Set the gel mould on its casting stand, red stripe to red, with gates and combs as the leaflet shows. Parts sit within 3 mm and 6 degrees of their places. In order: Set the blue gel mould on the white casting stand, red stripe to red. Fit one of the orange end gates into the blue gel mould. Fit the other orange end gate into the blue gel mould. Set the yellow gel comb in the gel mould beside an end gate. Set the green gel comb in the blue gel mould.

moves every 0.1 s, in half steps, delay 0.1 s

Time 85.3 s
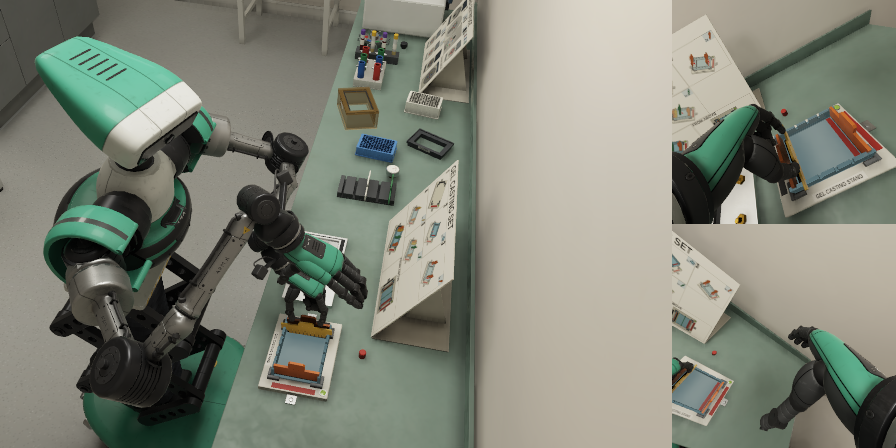C545 R506708419500600500598500482096t515476616i521618617m504619618r487619614l472615594e433711377 L501788462501597474402507520034t515487625i515419625m506456574r490460566l478461559e484749565

hold
hold
L502502502
L502506502
L500510500
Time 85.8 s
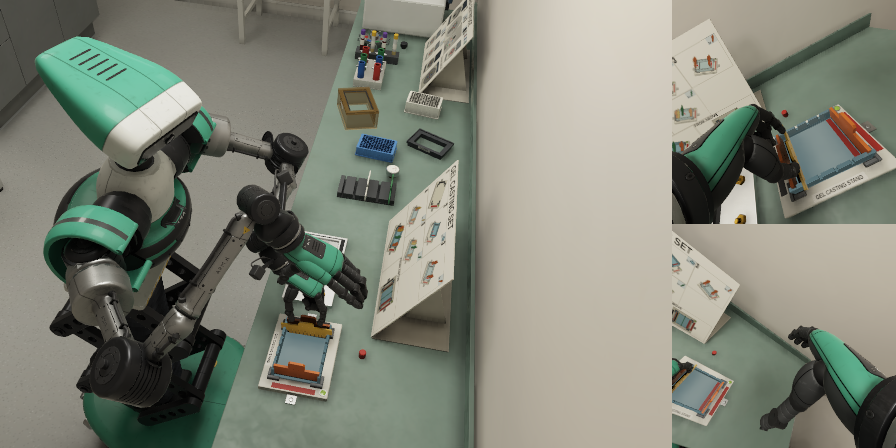C545 R506708419500600500598500482096t515476616i521618617m504619618r487619614l472615594e433711377 L501788462503596474402509520034t515487625i515419625m506456574r490460566l478461559e484749565

L498512500
L498510500t500498500i500501500
L500510500t500494499i500505500m500500498r500500499l500500499
L500508500t500497500i500502500m499500500r499500500l501500500
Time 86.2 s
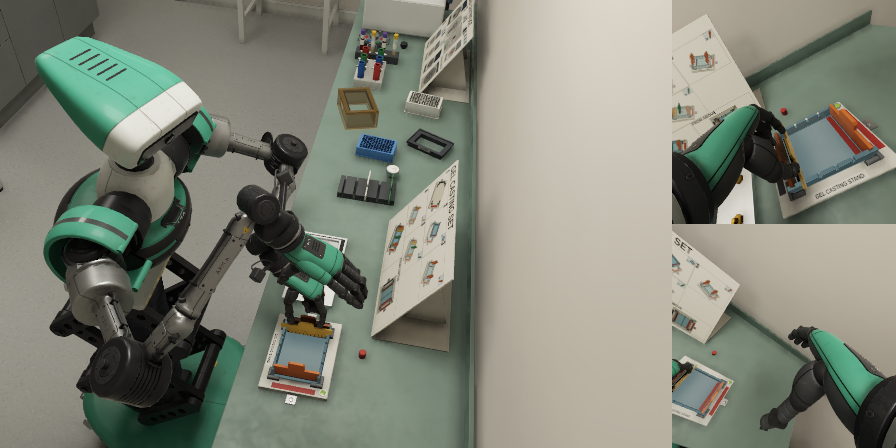C545 R506708419500600500598500482096t515476616i521618617m504619618r487619614l472615594e433711377 L501790463503596474402509520034t515487625i515419625m506456574r490460566l478461559e483751566

Lt500497500i500502500
Lt500496500i500504500m500500498r500500498l500500499
Lm501500497r500500497l500500498
Lt500496500i500504500m501500497l500500497
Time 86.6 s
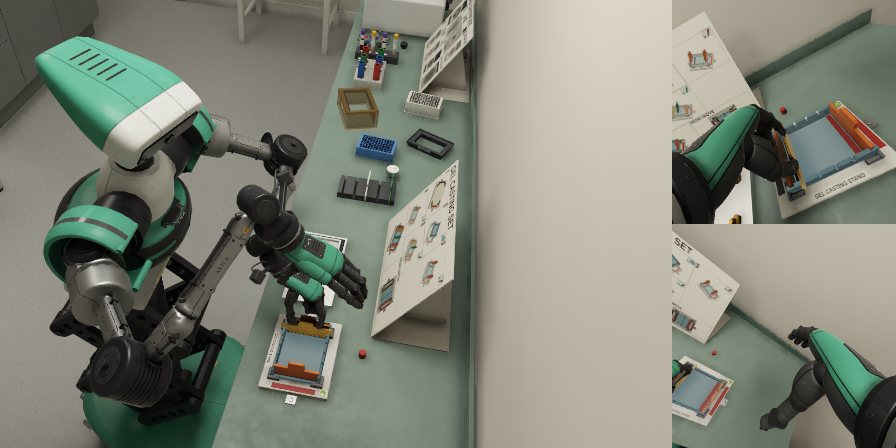C545 R506708419500600500598500482096t515476616i521618617m504619618r487619614l472615594e433711377 L501792463503596474402509520027t515482624i515423625m506456573r490460565l479461559e483751566

Lt500496500i500504500m500500497r500499498
Lt500496499r500499498l500499498
Lt500495499i500504499m500500498r500499498
Li500504499
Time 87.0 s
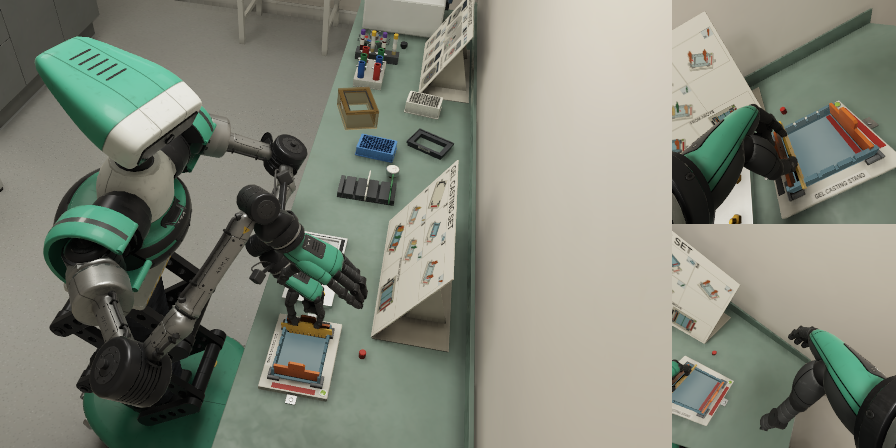C545 R506708419500600500598500482096t515476616i521618617m504619618r487619614l472615594e433711377 L501791463503596474402509520021t515478624i515428625m506456569r490459562l478460555e483751566

hold
L500498500
L500488500
L500482500
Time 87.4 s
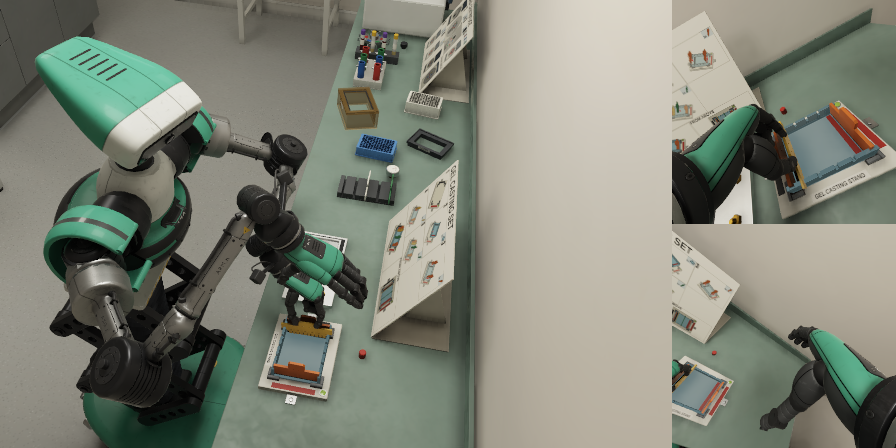C545 R506708419500600500598500482096t515476616i521618617m504619618r487619614l472615594e433711377 L501791463503596474402509520021t515478624i515428625m507456568r490459561l478460555e483751566

L500486500
hold
hold
hold
L500500500500500502500
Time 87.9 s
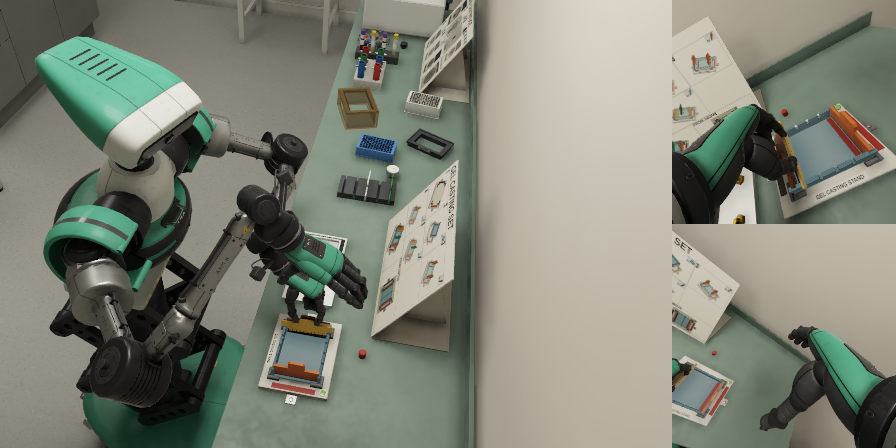C545 R506708419500600500598500482096t515476616i521618617m504619618r487619614l472615594e433711377 L501789463503596474402509520021t515478624i515428625m507456568r490459561l478460555e483750566

L502500500501498506500
L504500500503498510500
L504500500505498511500
L502502500503498508500
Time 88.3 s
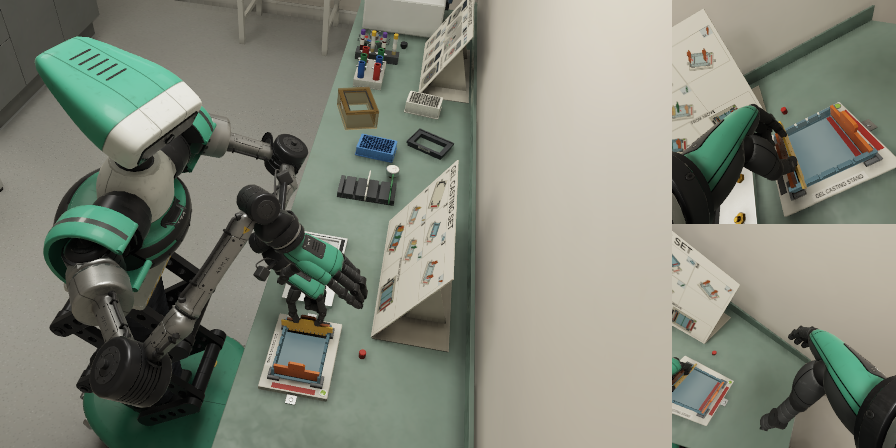C545 R506708419500600500598500482096t515476616i521618617m504619618r487619614l472615594e433711377 L502789463498597475402503519021t515478624i515428625m507456568r490459561l478460555e483750565

L500502500
L500502500e502494500
L500504500
L500504500
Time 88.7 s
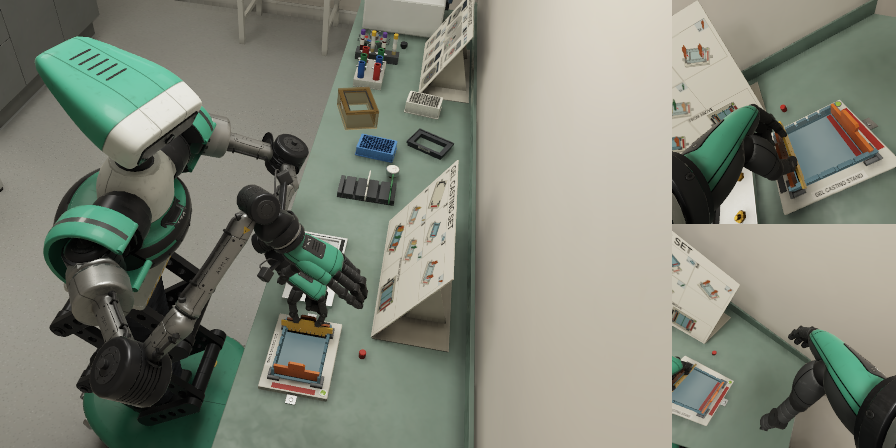C545 R506708419500600500598500482096t515476616i521618616m504619618r487619614l472615594e433711377 L502790463496597476402500518021t515478624i515428625m507456568r490459561l478460555e484750564

L500506500
L500506500
L500508500
L500508500
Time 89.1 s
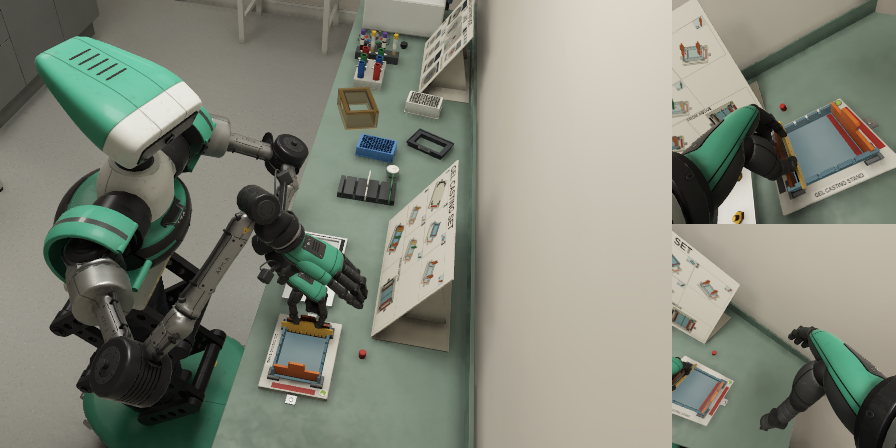C545 R506708419500600500598500482096t515476616i521618617m504619618r487619614l472615594e433711377 L502791463496597476402500518021t515478624i515428625m507456568r490459561l478460555e484750564

L500508500
hold
hold
L498500500
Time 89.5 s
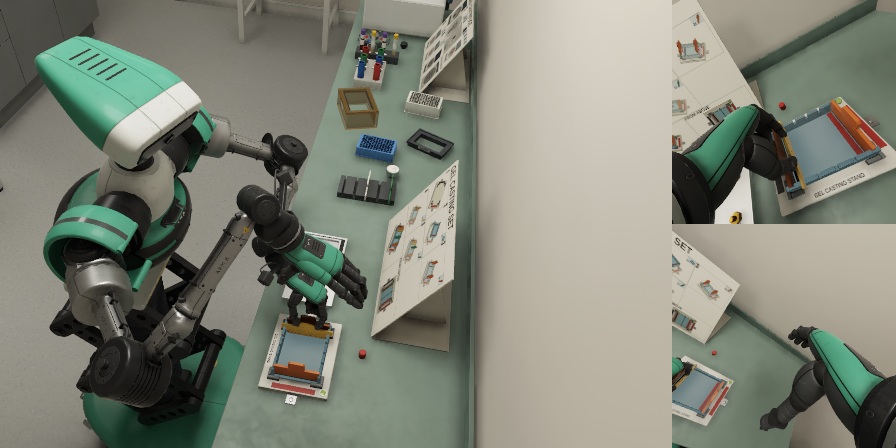C545 R506708419500600500598500482096t515476616i521618617m504619618r487619614l472615594e432711377 L502793463496597476402500518021t515478624i515428625m507456568r490459561l478460555e483750564

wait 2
Lt500498500i500502500
Lt500501500i500501500
Li500499500
Lt500502500i500498500
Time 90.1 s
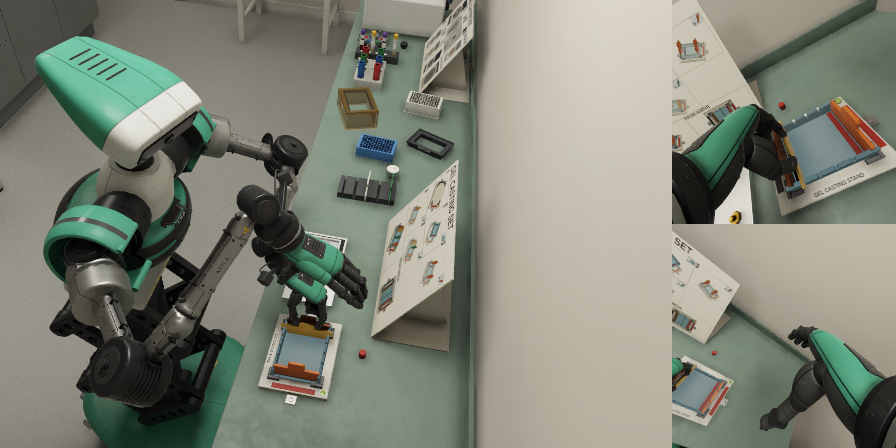C545 R506708419500600500598500482096t515476616i521618617m504619618r487619614l472615594e433711377 L502793463496597476402500518022t515479624i515427625m507456568r490459561l478460555e483751564

Lt500502500i500497500
Lt500503500i500497500
Lt500507500i500494500m500500502r500500502l500500502
Lm500500504r500501503l501501503
Lt500505500m500500504r500501503
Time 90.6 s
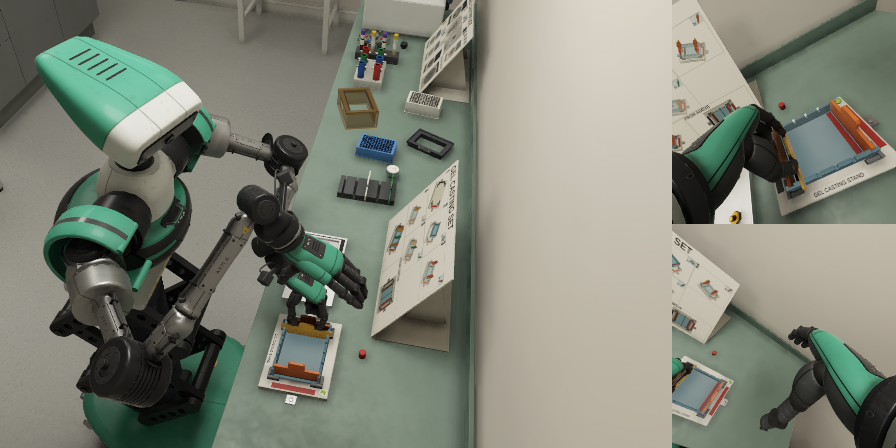C545 R506708419500600500598500482096t515476616i521618617m504619618r487619614l472615594e433711377 L502793462496597476402500518030t515484624i515422625m507456569r490459562l478460556e483751564

Lm500500503r500500502l501501502
Lm500500502r500500502l500500502
hold
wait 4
L500488500
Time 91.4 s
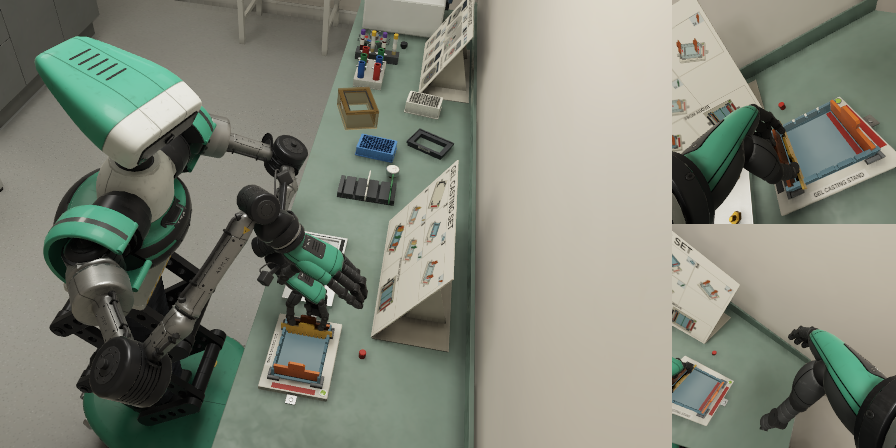C545 R506708419500600500598500482096t515476616i521618617m504619618r487619614l472615594e433711377 L502793462496597476402500518034t515487624i515420625m507456574r490460566l478461560e483751564

L500470500
L500450502
L502436504
L511446525500492500500e509472513
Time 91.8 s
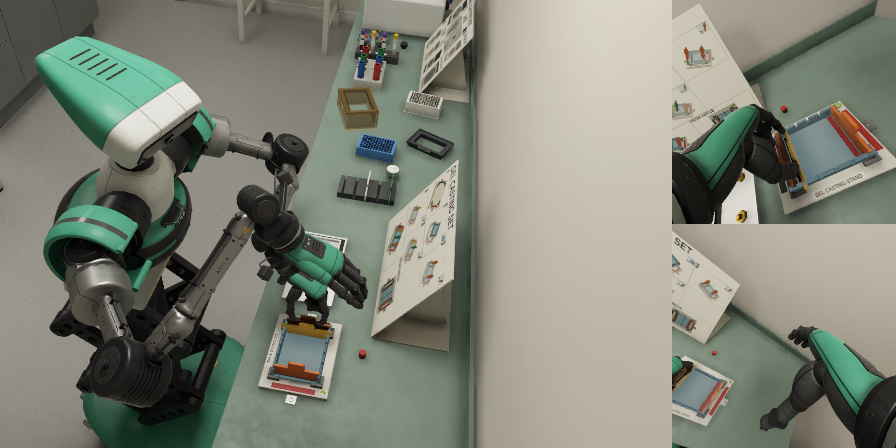C545 R506708419500600500598500482096t515476616i521618617m504619618r487619614l472615594e433711377 L502787463496597476402500518034t515487624i515420625m507456574r490460566l478461560e484749564

L530474562500478500500
L541494587500466500500
L546500595500464500500
L544502597500464502500e479490562
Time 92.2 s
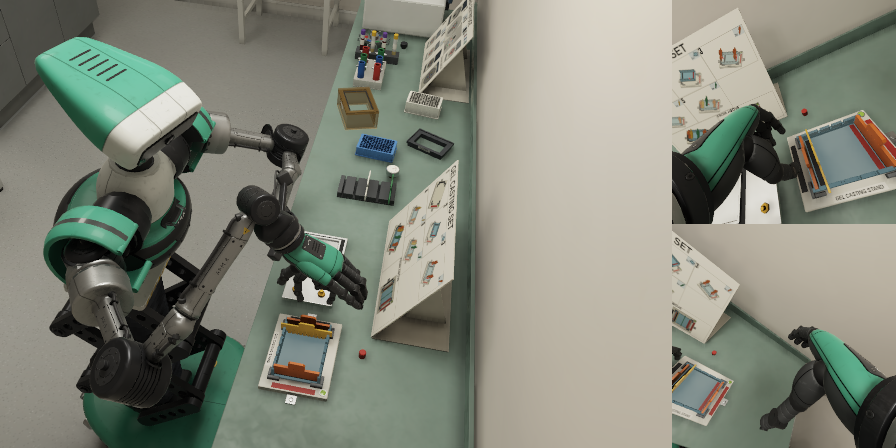C545 R506709419500600500598500482096t515476616i521618617m504619618r487619614l472615594e433712377 L507780474500597475400501504034t515487624i515420625m507456574r490460566l478461560e484745572

L544500595502464500500e479484560
L546498593502464500500
L546500595500464500500
L544502595500464500500
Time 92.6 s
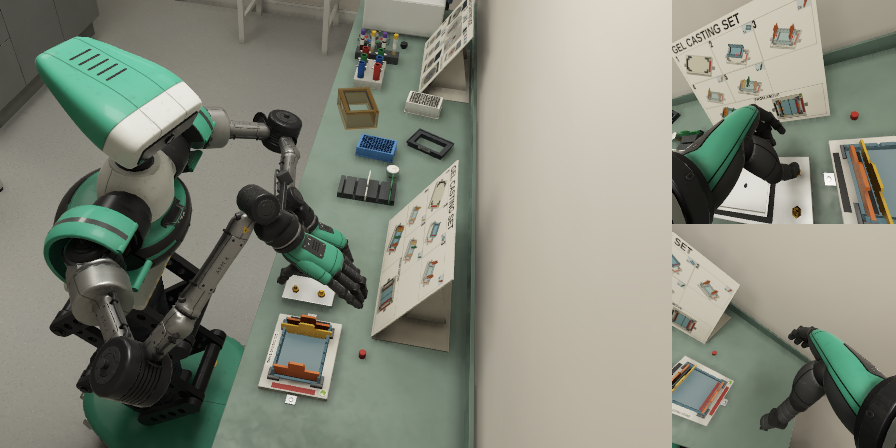C545 R506708419500600500598500482096t515476616i521618617m504619618r487619614l472615594e433711377 L517780495506597476403500477034t515487624i515420625m507456574r490460566l478461560e479743585

L544502595500464500500
L546500595500464500500e476484540
L544500593500464500500e478482536
L544498593500464500500e479484530
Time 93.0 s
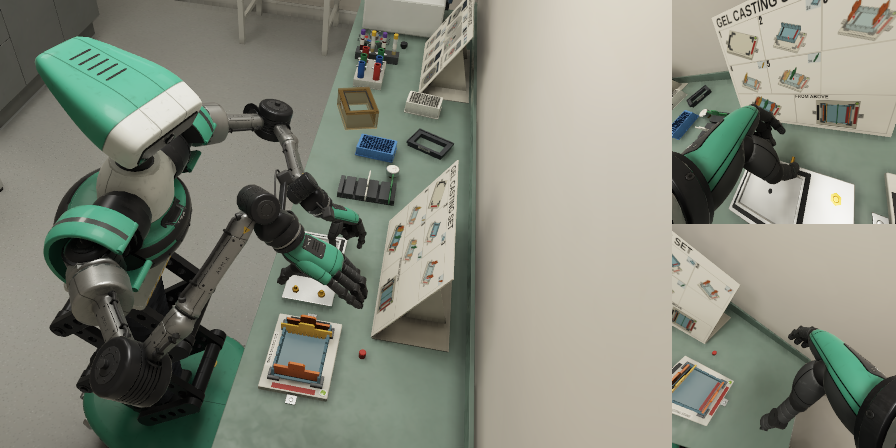C545 R506708419500600500598500482096t515476616i521618617m504619618r487619614l472615594e433711377 L527780516512597478412500452034t515487624i515420625m507456574r490460566l478461560e472741595

L546500593502464500500e479488526
L546500595502464500500e482488522
L544500595500464500500e484490518
L546500593500464500500e488492515
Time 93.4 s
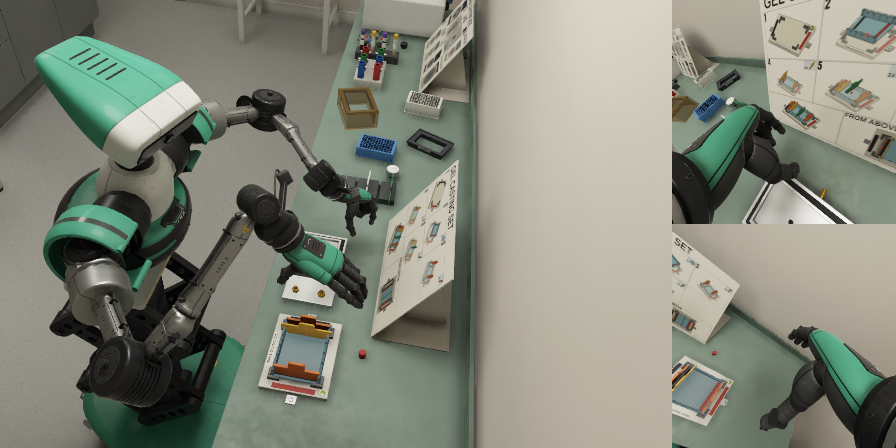C545 R506708419500600500598500482096t515476616i521618616m504619618r487619614l472615594e432711377 L537780537518597482429500430034t515487624i515420625m507456574r490460566l478461560e468738601

L546500593500464500500e493492509
L546500593500462498500
L544498595500462498500
L544500593500464500500
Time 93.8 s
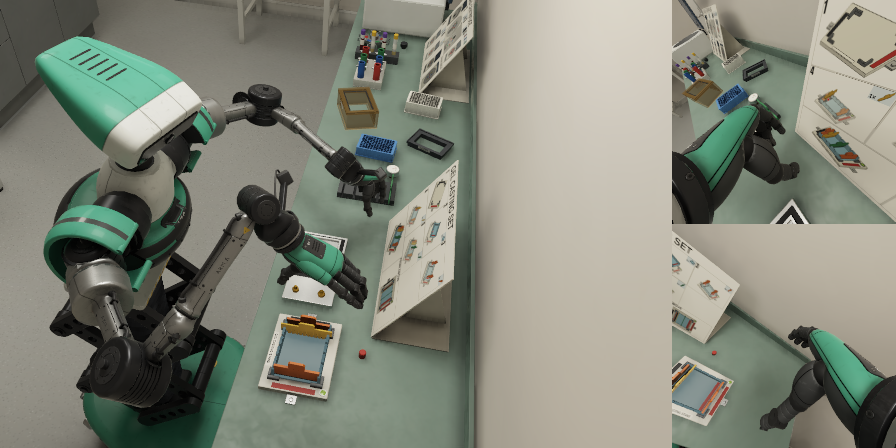C545 R506708419500600500598500482096t515476616i521618617m504619618r487619614l472615594e433711377 L547780557522597487450500413034t515487624i515420625m507456574r490460566l478461560e466736604

L546500593500464500500
L543506591502468500500
L537514590502474500500e504496496
L529526586500482498500e498496504
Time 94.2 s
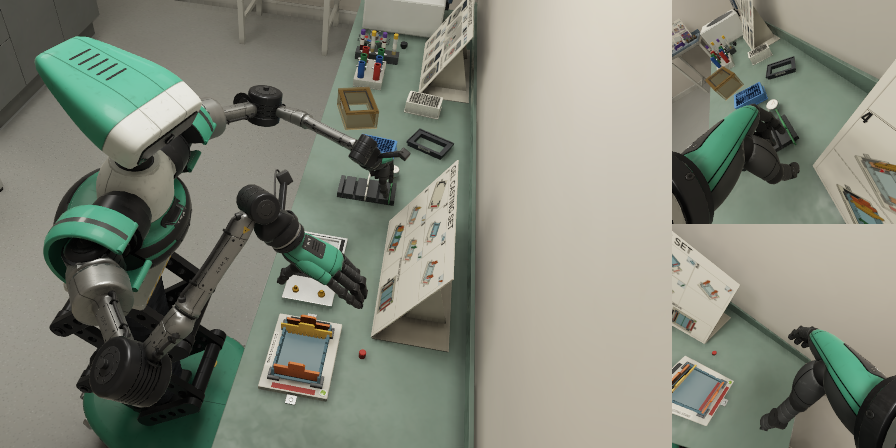C545 R506708419500600500598500482096t515476616i521618616m504619618r487619614l472615594e433711377 L556781578524597493475500403034t515487624i515420625m507456574r490460566l478461560e467736603

L522534579
L513536564
L509528545
L505518527
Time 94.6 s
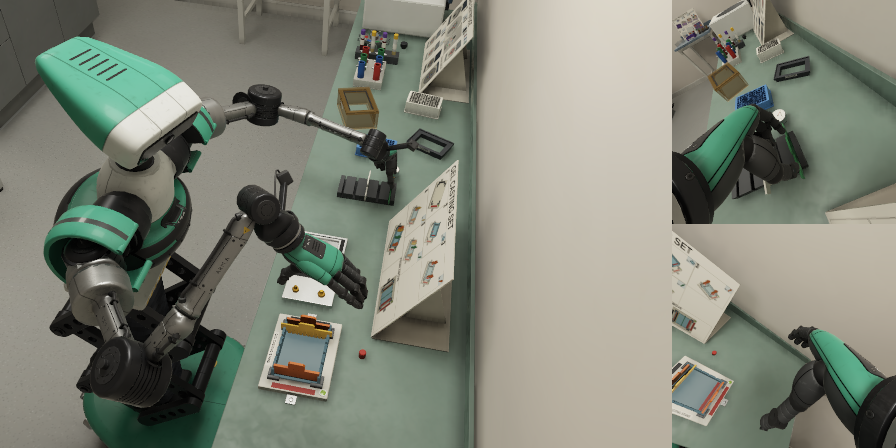C545 R506708419500600500598500482096t515476616i521618617m504619618r487619614l472615594e433711377 L561787595525597495482499402034t515487624i515420625m507456574r490460566l478461560e465736604

L501506510
hold
hold
hold
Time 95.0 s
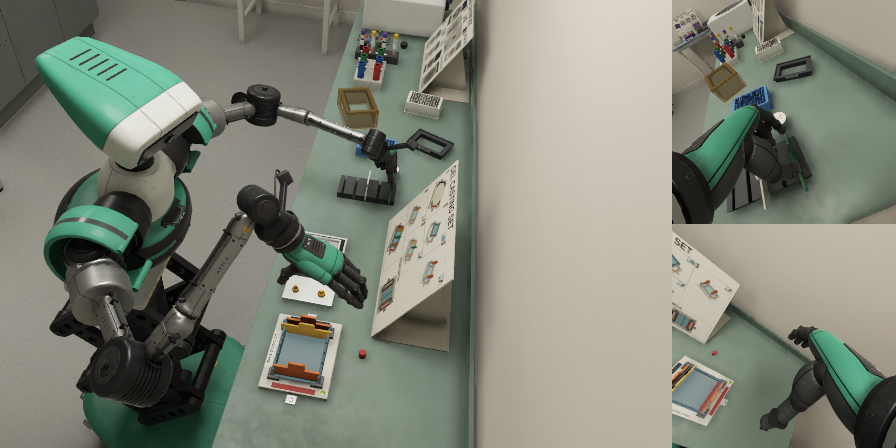C545 R506708419500600500598500482096t515476616i521618617m504619618r487619614l472615594e433711377 L562790598526597495482500402034t515487624i515420625m507456574r490460566l478461560e465737605

L500502500
L498506500
L496510500
L496510500
L496510500
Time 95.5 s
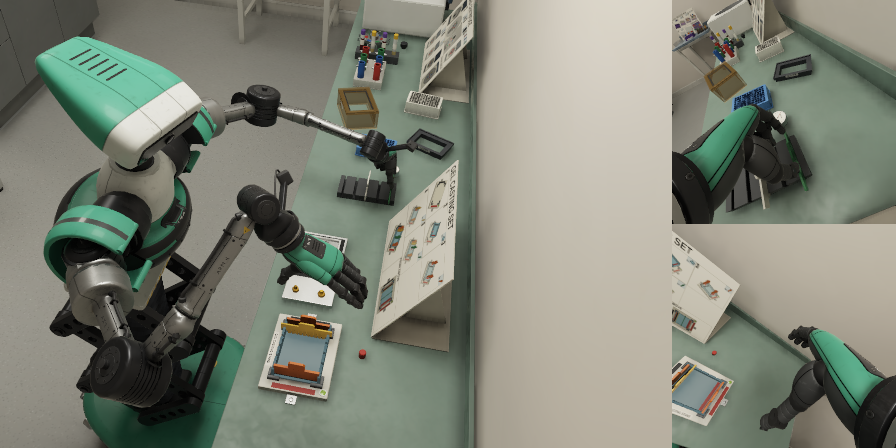C545 R506708419500600500598500482096t515476616i521618617m504619618r487619614l472615594e433711377 L562791598526597495482500402034t515487624i515420625m507456574r490460566l478461560e464737605

L498510500
L500510500
L500510498
L500510500t500498500i500501500
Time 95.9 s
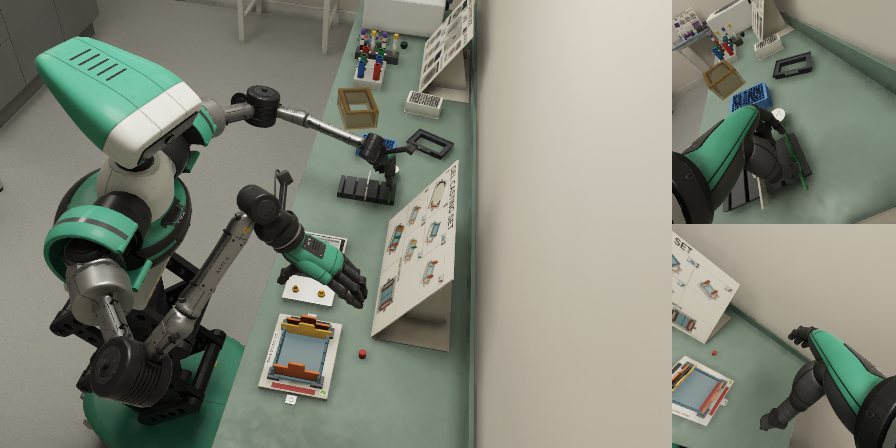C545 R506708419500600500598500482096t515476616i521618617m504619618r487619614l472615594e433711377 L561793598526597495482500402034t515487624i515420625m507456574r490460566l478461560e464738605

L500510500t501495500i501505500m500500499r500500499l500500499
L500508500t500498500i500502500m500500501r500500501l501500500
Lt500497500i500503500m499500500r500499500
Lt500496500i500504500m500500498r500500498l500500498
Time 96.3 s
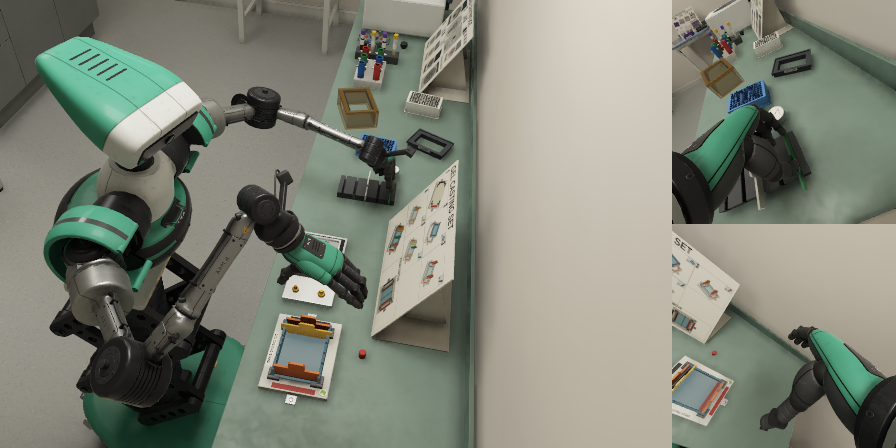C545 R506708419500600500598500482096t515476616i521618617m504619618r487619614l472615594e433711377 L561795598526597495482500402029t515484624i515423625m507456574r490460566l479461559e464739604

Lt500499500i500502500m500500501r499500500l500501500
Lt500496500i500504500m500500499r500500499l500500499
Li500504500m500500501r500500501l500500501
Lt500496500i500504500m500500501
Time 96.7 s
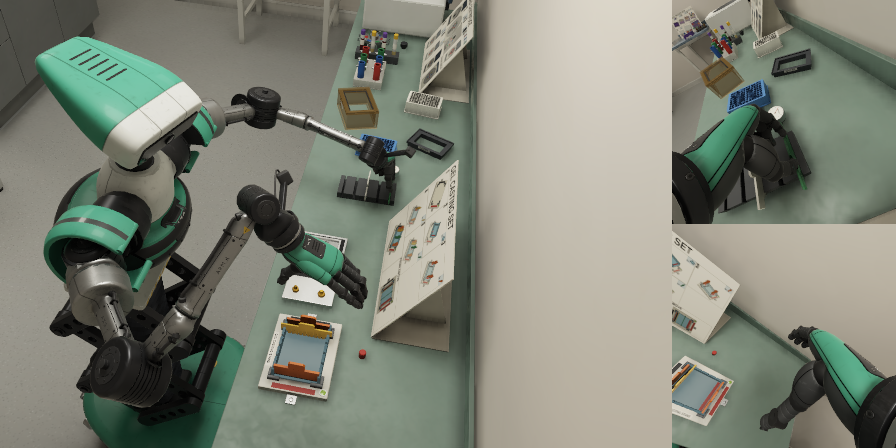C545 R506708419500600500598500482096t515476616i521618617m504619618r487619614l472615594e433711377 L561796598526597495482500402025t515481624i515426625m506457573r490460565l479461559e464739604

Lt500496500i500504500r500500501
Lt500499500i500502500
Lt500497499i500504499m500500498r500500498l501500499
Lm500500497r500500497l501500498
Lt500495499i500505499m500500497r500500497l501500497
Lm500500497r500499497
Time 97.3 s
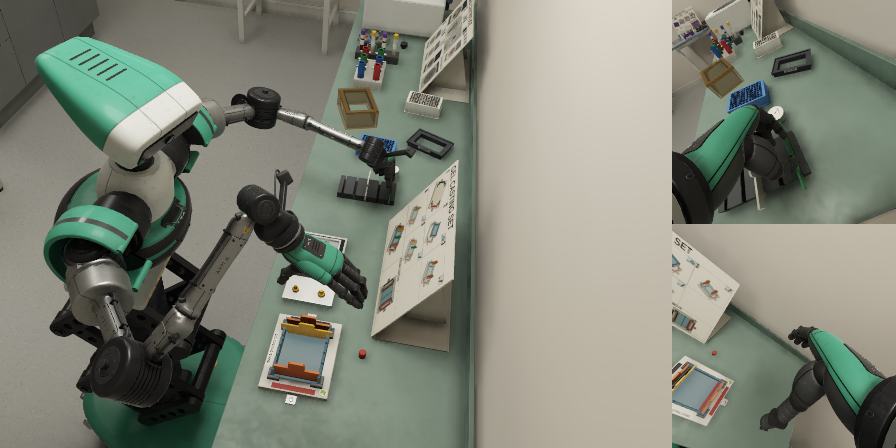C545 R506708419500600500598500482096t515476616i521618617m504619618r487619614l472615594e433711377 L561796598526597495482500402021t515479624i515429625m506457572r490460564l479461558e464739604

Lm500500497l500499498
L498496498
L498482496
L497462490
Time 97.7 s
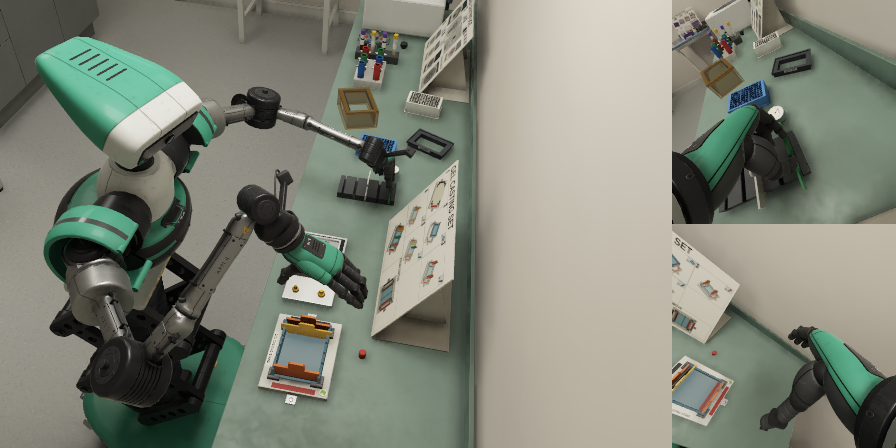C545 R506708419500600500598500482096t515476616i521618617m504619618r487619614l472615594e433711377 L561795598525597495482500402021t515479624i515429625m506457569r490459561l479460555e464739604

L496442479
L493426469
L487422452500502500500e508478499
L481428438500508500500e508478499
